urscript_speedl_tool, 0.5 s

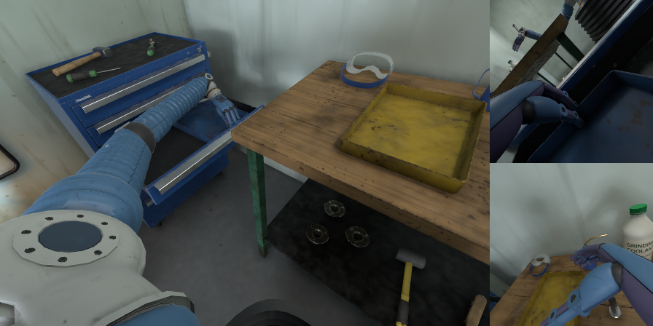R 542 162 382, -64 45 62, 72 9 69, 116, tips 15 -27 139, 23 111 142, 6 111 142, -11 111 137. L -122 596 857, 22 95 -24, -64 32 70, 0, tips 15 -35 144, 22 -51 142, 6 -50 142, -11 -48 138. Head 41 37. Camera 1285, -7 69 72, 100 9 0

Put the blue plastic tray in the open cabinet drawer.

speedl(in_tool([0.000, 0.000, 0.000, 0.00, 0.00, 0.00]), a=5) # right
rq_move(0) # right
set_thumb([0.000, 0.000, 0.000]) # right
set_index([0.000, 0.000, 0.000]) # right
set_middle([0.000, 0.000, 0.000]) # right
set_ring([0.000, 0.000, 0.000]) # right
speedl(in_tool([0.000, -0.003, 0.002, 0.01, 0.00, 0.00]), a=5) # left
rq_move(255) # left
set_thumb([0.000, 0.000, 0.000]) # left
set_index([0.000, 0.000, 0.000]) # left
set_middle([0.000, 0.000, 0.000]) # left
set_ring([0.000, 0.000, 0.000]) # left
set_head([0.00, 0.00])
